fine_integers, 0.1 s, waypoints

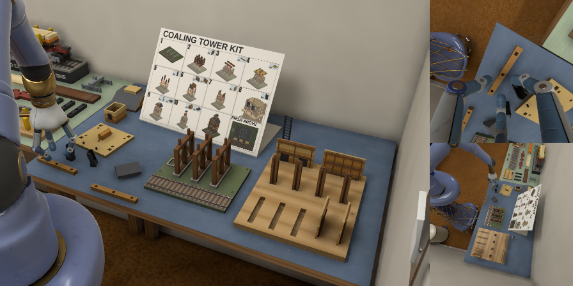R 478 323 40, 0 0 -100, 100 -5 0, 38, tips 0 -27 146, 23 13 147, -23 13 146. Base. Camera -233 -472 733, 76 34 -56, 42 -91 1
47765,32251,3989,-22772,-21599,15,3760,0,-2664,14639,2345,1343,14690,-2324,1321,14639,0,0,0

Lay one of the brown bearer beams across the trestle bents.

48325,32156,2027,-22776,-21654,12,3786,0,-2663,14643,2356,1341,14595,-2312,1323,14644,1,-7,-2
